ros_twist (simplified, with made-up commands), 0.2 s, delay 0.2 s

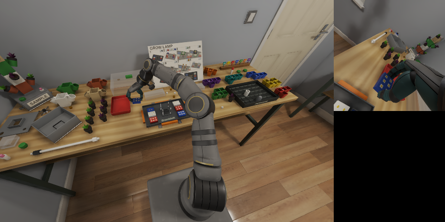R 567 167 124, 0 0 -100, 12 99 0, 40, tips 12 14 105, 16 66 105, 4 66 105. Base. Camera 16 138 603, 65 -18 -74, -26 -96 0

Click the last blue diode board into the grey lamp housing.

twist: {linear: {x: 0.016, y: -0.079, z: -0.165}, angular: {x: 0.02, y: 0.00, z: 0.15}}
gripper: {position: 0.025}
thumb: {thumb_x: 0.000, thumb_y: 0.000, thumb_z: 0.000}
index: {index_x: 0.000, index_y: 0.000, index_z: 0.000}
middle: {middle_x: 0.000, middle_y: 0.000, middle_z: 0.000}
cmd_vel: {linear: {x: 0.000, y: 0.000}, angular: {z: 0.00}}
